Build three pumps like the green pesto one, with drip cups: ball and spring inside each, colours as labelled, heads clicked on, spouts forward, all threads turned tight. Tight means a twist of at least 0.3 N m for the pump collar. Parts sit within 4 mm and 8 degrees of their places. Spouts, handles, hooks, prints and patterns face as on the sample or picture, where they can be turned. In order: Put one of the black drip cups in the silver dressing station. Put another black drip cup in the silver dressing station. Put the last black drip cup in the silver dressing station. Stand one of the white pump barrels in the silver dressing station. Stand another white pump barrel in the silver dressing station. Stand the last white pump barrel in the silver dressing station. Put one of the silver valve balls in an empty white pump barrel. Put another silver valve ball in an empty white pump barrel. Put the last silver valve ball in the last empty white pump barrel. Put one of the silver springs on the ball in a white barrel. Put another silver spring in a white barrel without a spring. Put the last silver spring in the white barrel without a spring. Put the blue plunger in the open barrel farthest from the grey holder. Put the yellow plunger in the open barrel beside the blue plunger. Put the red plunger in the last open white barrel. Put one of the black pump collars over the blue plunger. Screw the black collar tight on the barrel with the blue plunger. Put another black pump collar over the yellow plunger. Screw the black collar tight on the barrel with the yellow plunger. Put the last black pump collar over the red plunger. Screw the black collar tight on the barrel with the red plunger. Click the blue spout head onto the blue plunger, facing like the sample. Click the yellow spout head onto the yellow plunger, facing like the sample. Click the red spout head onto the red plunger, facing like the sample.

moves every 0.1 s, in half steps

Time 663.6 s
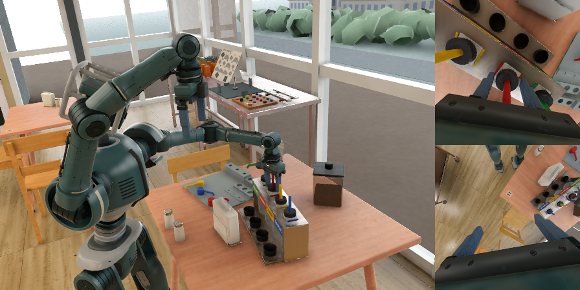C523 R477590493499600500531500595110e414570472 L543703603500600499437500578055e479649642

L500500500500392500500
L500500500500392500500
L500500500500392500500
L500500500500390500500
L500500500500390500500
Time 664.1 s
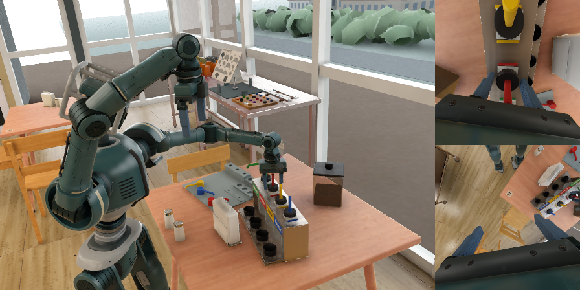C523 R477590493499600500531500595110e414570472 L543703603500600499400500491055e479650642

L499500498500392500500e500500500
L500500500500400500500
L500500500500434500500
hold
hold
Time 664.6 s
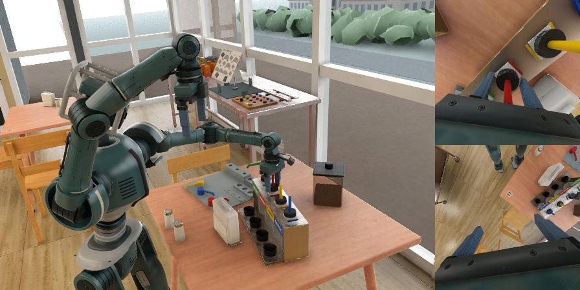C523 R477590493499600500531500595110e414570472 L543704603500600499429499430055e479650642

L502500499500500500487
hold
L500498500
hold
hold
hold
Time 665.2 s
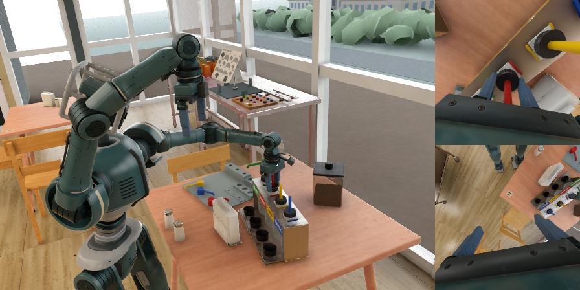C523 R477590493499600500531500595110e414570472 L543704603500600499429499429043e479650642

L500500500500544500500
L500500500500588500500
L500500500500608500500
L500500500500610500500e499492502
L500500500500610500500
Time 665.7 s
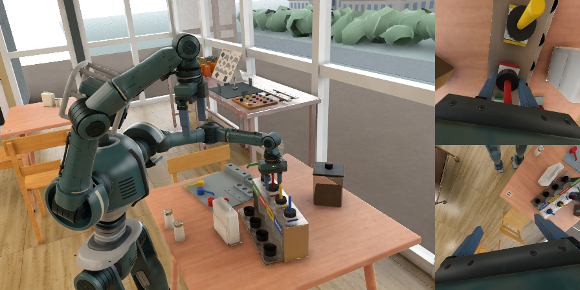C523 R477590493499600500531500595110e414570472 L543704602500600499402500482043e479650642

L500500500500608500500
L500500500500608500500
L500500500500610500500
L500500500500610500500e497494503
L498500501499608498500
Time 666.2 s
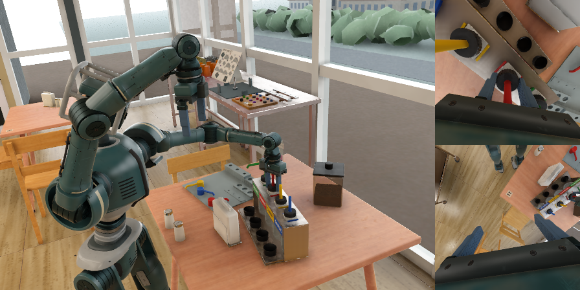C523 R477590493499600500531500595110e414570472 L543704602500600499439500579043e479649642

L498500501500608500500
L500500500500610500500
L501500502500610500500
L501500502500608500500e499490502
L500500500500608500500
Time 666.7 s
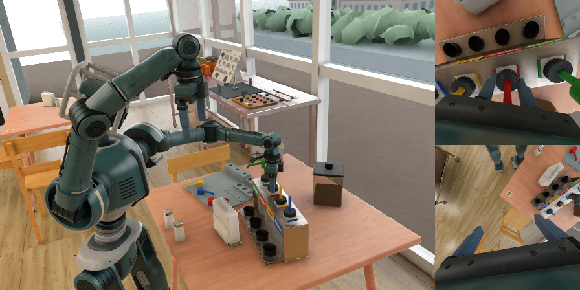C523 R477590493499600500531500595110e414570472 L543704602500600499532501595043e479648642

L500500500500608500500
L500500500499610498500
L500500500499610498500
L501500502500610500500
L501500502502608499500
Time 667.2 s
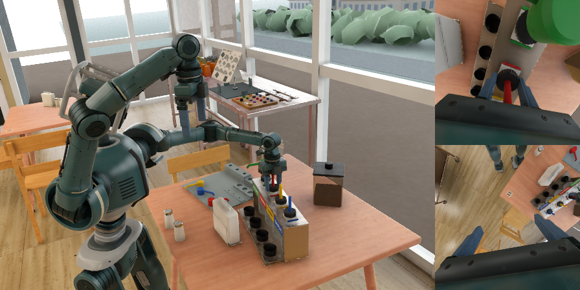C523 R477590493499600500531500595110e414570472 L543704602500600499597501525043e479648642

L500500500502608499500e502492499
L498500501500610500500
L498500501500610500500
L500500500500608500500
L501500502500608500500
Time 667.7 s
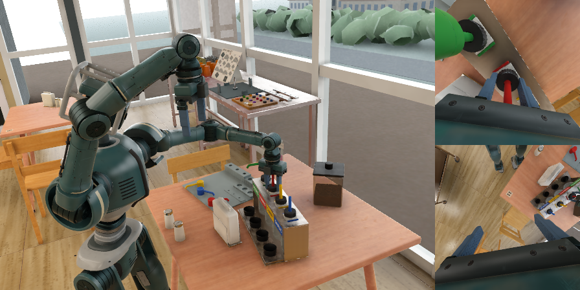C523 R477590493499600500531500595110e414570472 L543704602500600499574500433043e479648642

L501500502499610498500
L500500500499610498500e501490502
L500500500500608500500
L500500500500608500500
L498500501500602500511
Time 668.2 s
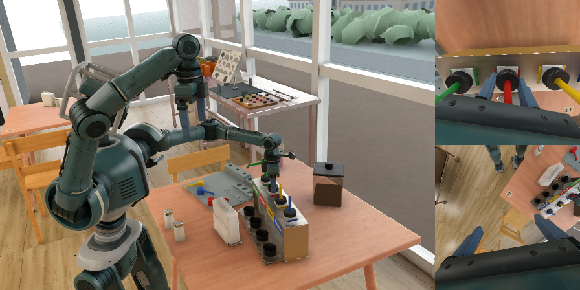C523 R477590493499600500531500595110e414570472 L543704602500600499485499401043e479647642

L498500501500566500500
hold
L502500499500504500500
L502500499500492500500
L500500500500456500500
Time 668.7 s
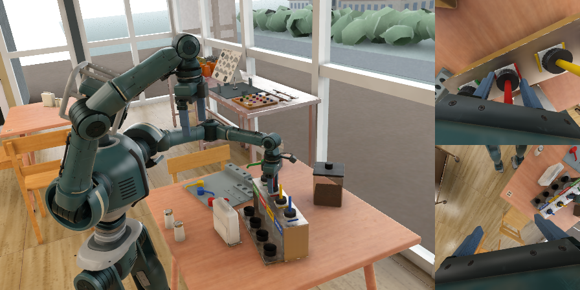C523 R477590493499600500531500595110e414570472 L543704603500600499459499409054e479647642

L500500500500416500500
L500500500500396500500
L500500500500392500500e502496499
L500500500500392500500
L500500500500390500500
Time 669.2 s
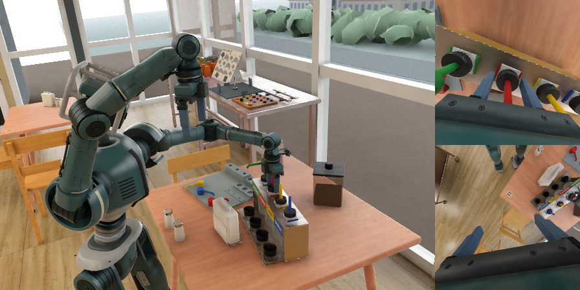C523 R477590493499600500531500595110e414570472 L543704603500600499543499410054e479647642

L498500501501390502500
L500500500501392502500
L500500500500392500500e502496499
L500500500500392500500
L500500500500392500500
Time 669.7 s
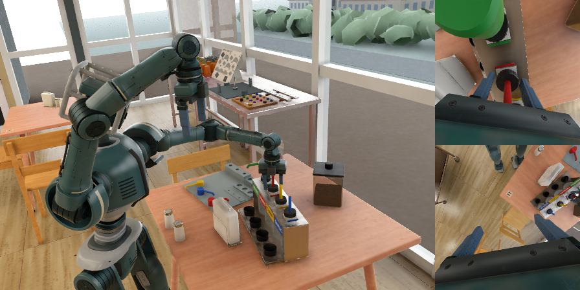C523 R477590493499600500531500595110e414570472 L543704603500600499599500487054e479647642

L500502500501390502500
L500500500500390500500
L500500500500392500500
L500500500500392500500e502496499
L500500500500392500500
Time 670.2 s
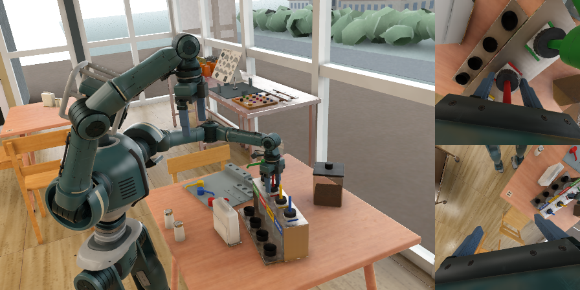C523 R477590493499600500531500595110e414570472 L543704603500600499565500576054e479648642

L500498500500390500500
L500500500499390502500
L500500500498392501500
L500502500500392500500
L500500500500392500500e502498499
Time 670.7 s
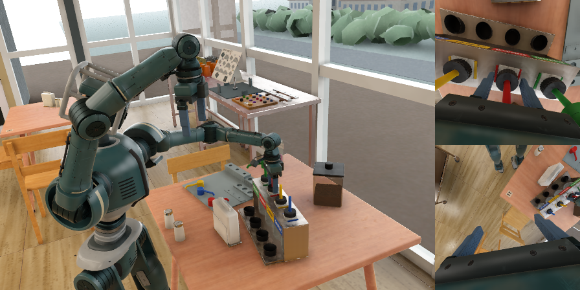C523 R477590493499600500531500595110e414570472 L543704603500600499473501596054e479649642

L500500500501390502500
L500498500500390500500
L500500500500392500500
L500500500500392500500
L500502500501392502500e498498501
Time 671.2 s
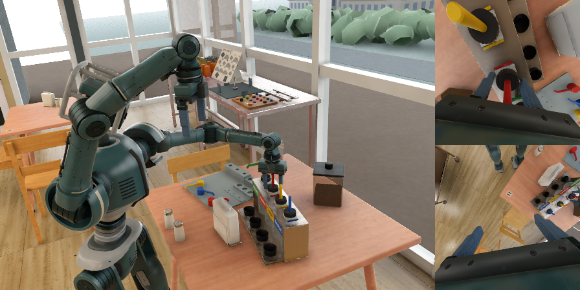C523 R477590493499600500531500595110e414570472 L543704603500600499405500530054e479650642

L500500500500392500500
L500498500500392500500
L498500501500390500500
L500500500500398500500
L502500499500436500500
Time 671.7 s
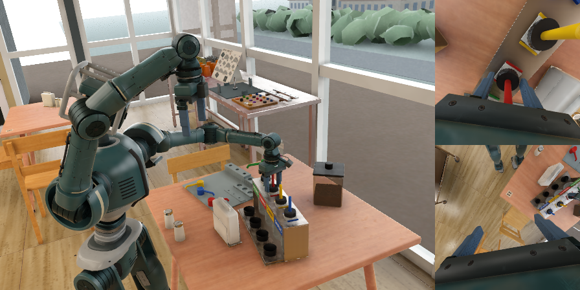C523 R477590493499600500531500595110e414570472 L543704603500600499421500438054e479651642

L501500498500476500500
L499502498500496500500
L498500501500500500488
hold
L500500500
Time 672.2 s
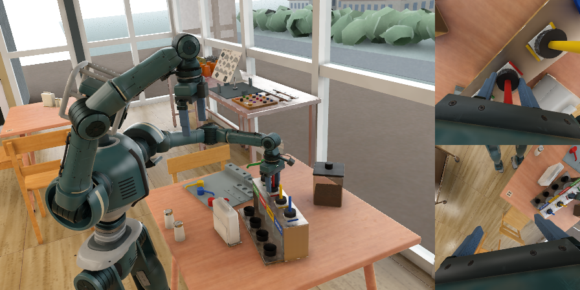C523 R477590493499600500531500595110e414570472 L543704603500600499429500430044e479651642

L500500500500500500497
hold
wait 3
L500500500500544500500
L500500500500588500500e504492499
L500500500500608500500
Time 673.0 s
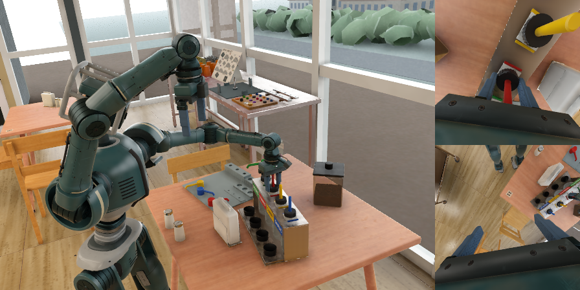C523 R477590493499600500531500595110e414570472 L543704603500600499407500463043e479650642

L500500500500608500500
L500500500500608500500
L500500500500610500500
L500500500500610500500e499492502
L500500500500608500500
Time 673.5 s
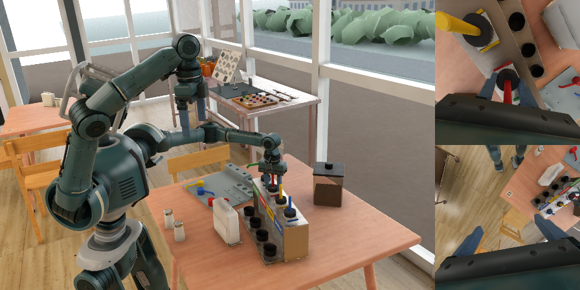C523 R477590493499600500531500595110e414570472 L543704603500600499418500558043e479650642

L500502500500608500500
L500502500500610500500
L500500500500610500500
L500500500500608500500
L500500500500608500500e499490502
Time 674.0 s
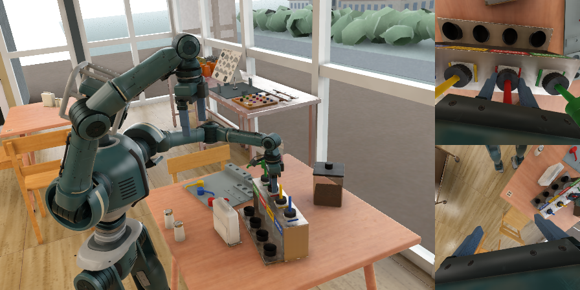C523 R477590493499600500531500595110e414570472 L543704602500600499503501600043e479649642

L500500500500610500500
L501500502500610500500
L501502502500608500500
L499502502500608500500
L498502501500608500500
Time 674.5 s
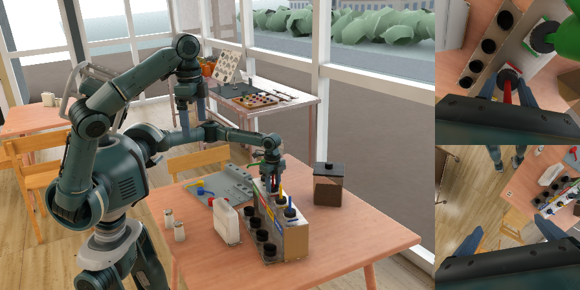C523 R477590493499600500531500595110e414570472 L543705602500600499585501552043e479648642

L499502502500608500500
L501502502500610500500e502492499
L501502502500610500500
L501502502500608500500
L501502502500608500500
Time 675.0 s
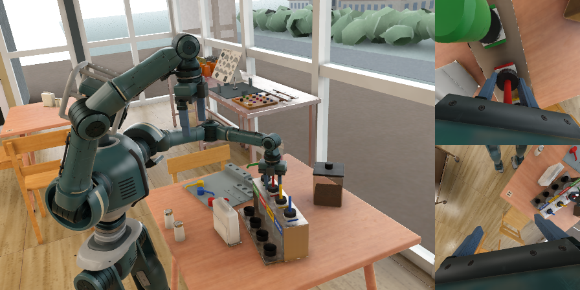C523 R477590493499600500531500595110e414570472 L543705602500600499594500467043e479648642

L501502502499610498500
L500502500499610498500
L500502500500608500500e502490499
L500502500500608500500
L500502500500610500500
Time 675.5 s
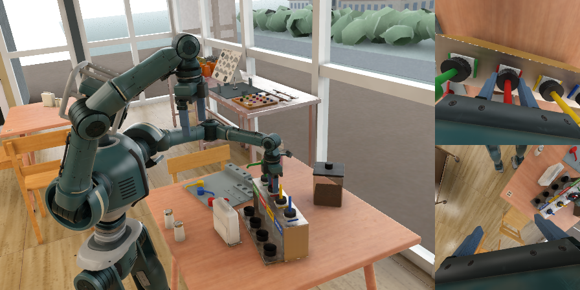C523 R477590493499600500531500595110e414570472 L543705603500600499515499401043e479647642

L500502500500610500500
L500502500500602500500
L500500500500564500500
L500500500500526500500
hold
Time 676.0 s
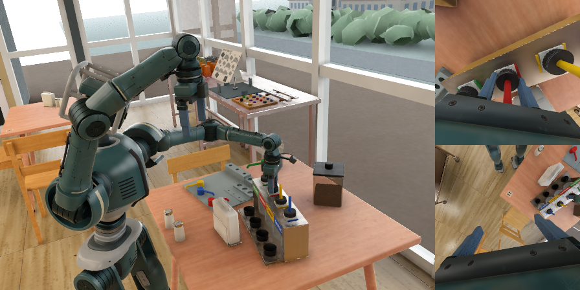C523 R477590493499600500531500595110e414570472 L543705602500600500458499409044e479647642

hold
L500500500500502500511
hold
hold
hold
L500500500500494500500
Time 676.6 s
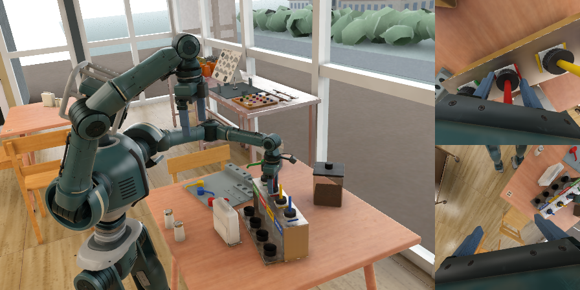C523 R477590493499600500531500595110e414570472 L543705602500600500457499410054e479647642

L500500500500456500500
L500500500500414500500
L500500500500392500500e497498503
L500500500500394500500
L500500500500432500500
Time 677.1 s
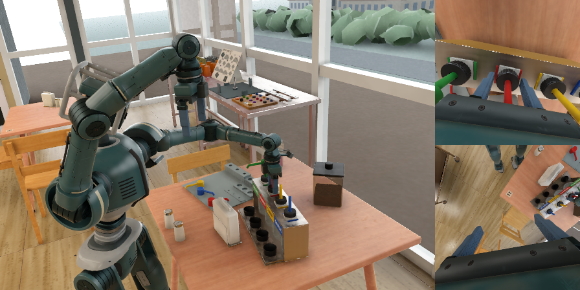C523 R477590493499600500531500595110e414570472 L543705602500600499526499403054e479647642

L500500500500474500500
hold
L500500500500500500485
hold
hold
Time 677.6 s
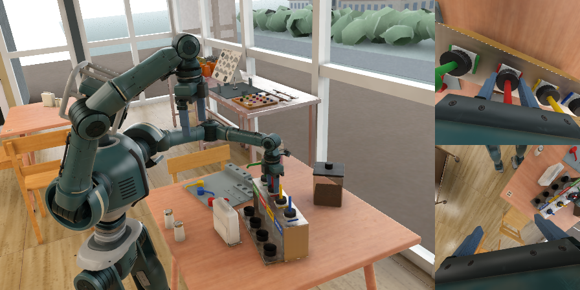C523 R477590493499600500531500595110e414570472 L543705602500600499537499407044e479647642

hold
hold
L500500500500500500494
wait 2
L500500500500518500500
L500500500500532500500
L500500500500526500500
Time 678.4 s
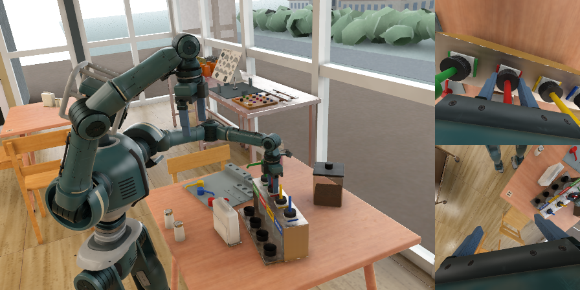C523 R477590493499600500531500595110e414570472 L543705602500600499524499403043e479647642

L500500500500512500500
hold
hold
L500500500500502500490
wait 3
L500500500500504500500
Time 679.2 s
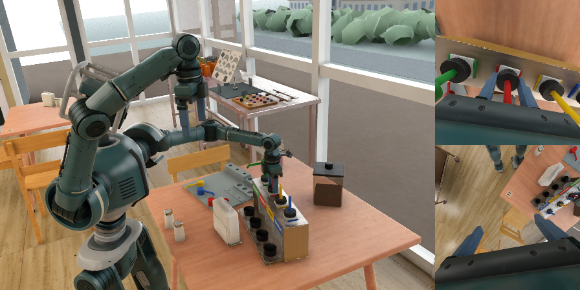C523 R477590493499600500531500595110e414570472 L543705602500600499523499403042e479647642

L500500500500520500500
L500500500500534500500
L500500500500528500500
hold
hold
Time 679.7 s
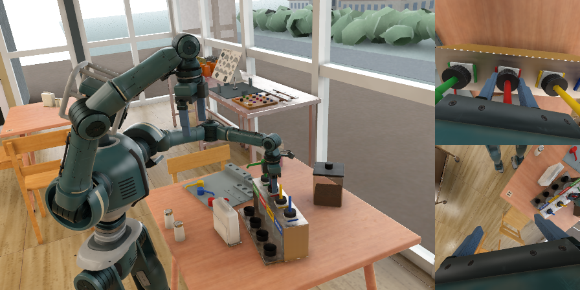C523 R477590493499600500531500595110e414570472 L543705602500600499508499400042e479648642

L498500501500504500512
hold
hold
hold
L500498500
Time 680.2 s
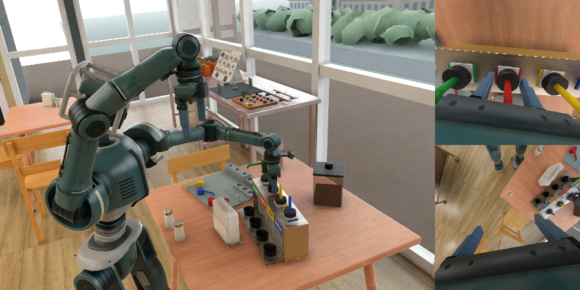C523 R477590493499600500531500595110e414570472 L543705602500600499507499400054e479648642

L501486502
L500470500
L494466494
L483468486500498500500
L462466478499488498500
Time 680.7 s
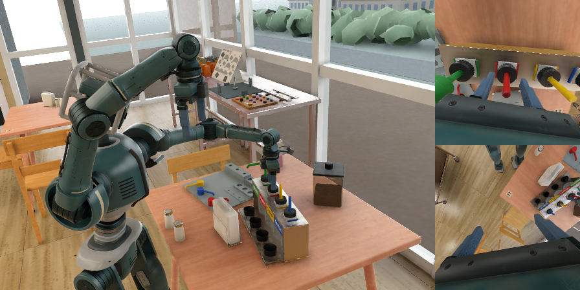C523 R477590493499600500531500595110e414570472 L541699601500600499507499400054e479646643

L441462472499476498500e481482527
L426468483501466498500
L422476499502462499500
L422484513500460500500
L423490523499460498500
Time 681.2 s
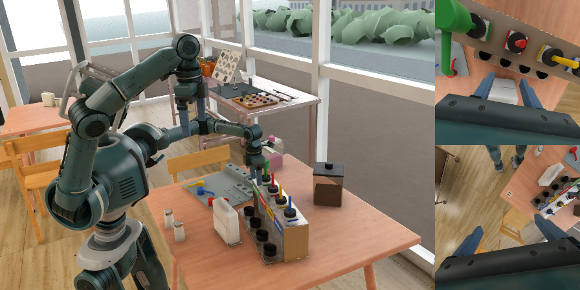C523 R477590493499600500531500595110e414569472 L523691598502600500535499406054e471642653

L426498533501460498500
L428502539502462499500
L431504542500462500500
L432508546500460500500
L435510549502460499500
